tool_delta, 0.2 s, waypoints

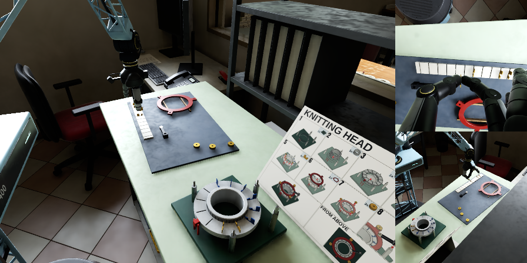R -271 533 980, 1 100 -1, -39 2 92, 0, tips 0 -10 175, 30 116 164, 0 9 177, -30 116 164. Base. Camera 632, 0 57 82, 100 0 0

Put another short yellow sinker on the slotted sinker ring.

R492388472500501501501t500510495i500490507m500484492r500488508 B500500501
